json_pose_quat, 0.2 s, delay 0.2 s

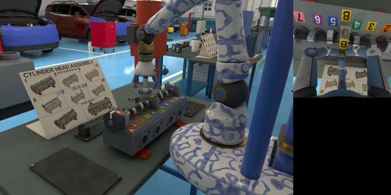R 405 -5 178, 0 -1 -100, 40 92 -1, 18, tips 0 -17 132, 15 9 133, -15 8 132. Base. Camera -86 712 507, 52 -77 -37, -82 -57 2
{"arm": {"position": [0.405, -0.005, 0.178], "rotation": [0.000, 0.206, 0.979, -0.003], "gripper": 0.018, "thumb": [0.000, -0.017, 0.132], "index": [0.015, 0.009, 0.133], "middle": [-0.015, 0.008, 0.132]}, "base": [0.000, 0.000, 0.000]}

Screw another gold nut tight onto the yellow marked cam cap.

{"arm": {"position": [0.404, -0.006, 0.178], "rotation": [-0.002, -0.246, 0.969, -0.005]}}
